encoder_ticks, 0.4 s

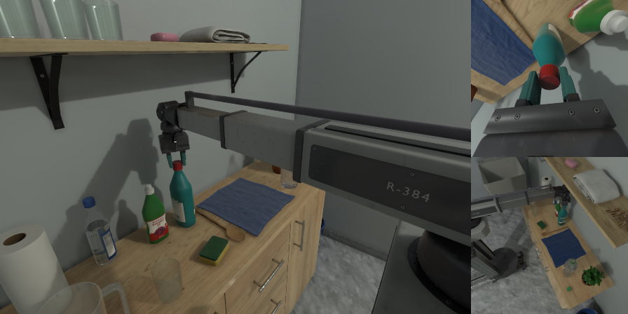R joints 7 186 186 0 -90 20, 815 -101 266, 0 0 -100, 47 88 0, 35. Torso joints 778. Base. Camera 151 359 608, 59 -70 -39, -77 -63 -4
2133,186,186,2047,1026,2280,35,778,0,0,2048

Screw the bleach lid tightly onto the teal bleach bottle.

2133,186,186,2050,1027,2862,0,777,0,0,2048
